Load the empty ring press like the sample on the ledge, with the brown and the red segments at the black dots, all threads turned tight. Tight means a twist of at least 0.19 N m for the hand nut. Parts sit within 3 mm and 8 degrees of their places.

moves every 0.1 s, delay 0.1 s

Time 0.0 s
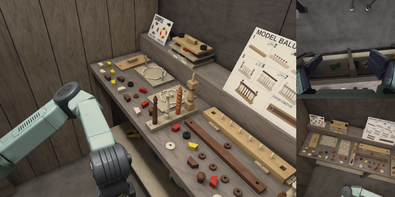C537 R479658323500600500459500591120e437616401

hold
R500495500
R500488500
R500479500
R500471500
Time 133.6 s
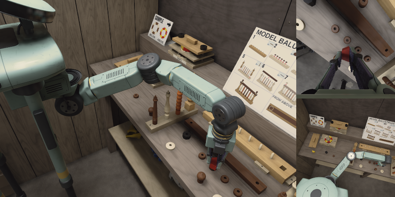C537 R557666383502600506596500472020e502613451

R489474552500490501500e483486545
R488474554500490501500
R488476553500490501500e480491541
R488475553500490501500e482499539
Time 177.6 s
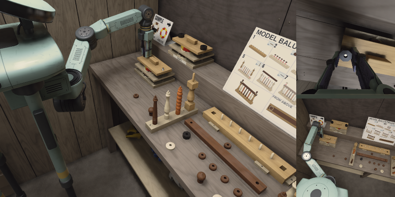C537 R497661577500600500561500420032e423617528

R500500500500559500500
R500500500500558500500
R500500500499558500500
R500500500499557500500
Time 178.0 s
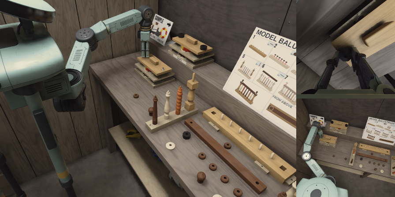C537 R497661577500600500480500402032e423619529

R500500500499559500500
R500500500499557500500
R500500500500557500500
R500500500500559500500
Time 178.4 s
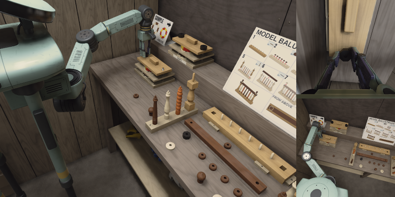C537 R497661577500600500414500449032e423621529

R500500500499558500500
R500500500500557500500
R500500500500552500500
R500500500500543501500
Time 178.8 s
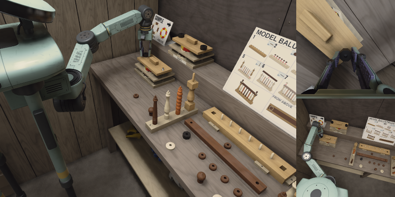C537 R497661577500600500405500531032e423623530

R500500500500528501500
R500500500500513500500
hold
hold
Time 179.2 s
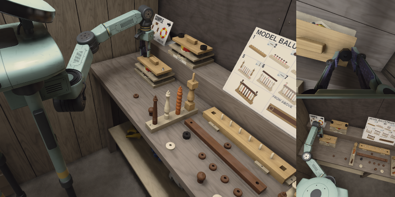C537 R497661577500600500427500569032e423624530

R500500500500499500512
hold
hold
hold
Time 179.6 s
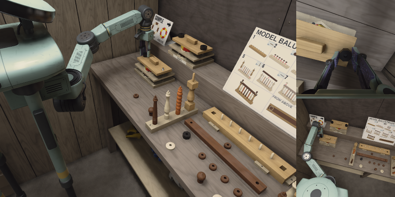C537 R497661577500600500427500568038e423624530

R500500500500498501500
R500500500500487501500
R501500500500474500500
R500500500500459500500
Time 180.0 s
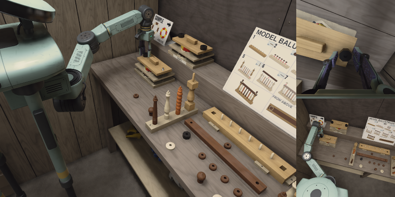C537 R497661577499600500422499563045e423623530

R500500500500448500500
R500500500500444500500
R500500500500443500500
R500500500500443500500
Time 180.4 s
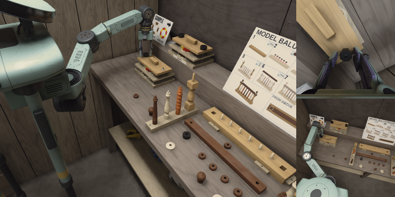C537 R497661577500600500400500508045e423622530

R500500500501442500500
R500500500501442500500
R500500500500442500500
R500500500500443500500
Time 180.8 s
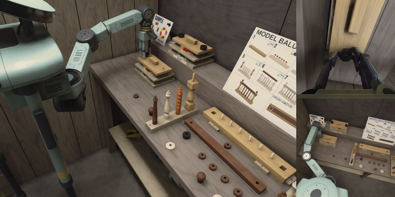C537 R497661577500600500428500431045e423620529

R500500500500443500500
R500500500500443500500
R500499500500443500500
R500500500500442500500
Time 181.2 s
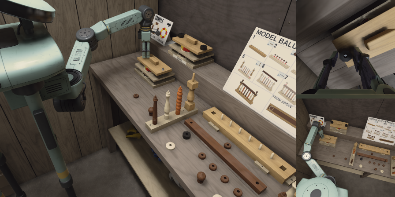C537 R497661577500600500515500401045e423618529

R500500500500442500500
R500500500500442500500
R500500500500443500500
R500500500500442500500
